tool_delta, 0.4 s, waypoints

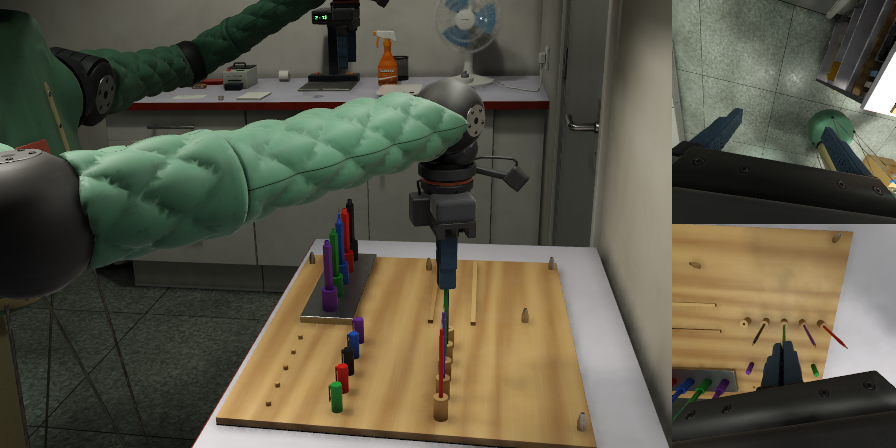R 126 394 886, 1 100 0, 8 0 -100, 3. L 19 235 1812, 0 100 0, -18 0 -98, 110. Base. Camera 555, -1 34 94, 100 4 0

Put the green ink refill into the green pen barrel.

R469438419500500500497 L499500500500500500500 B500500500
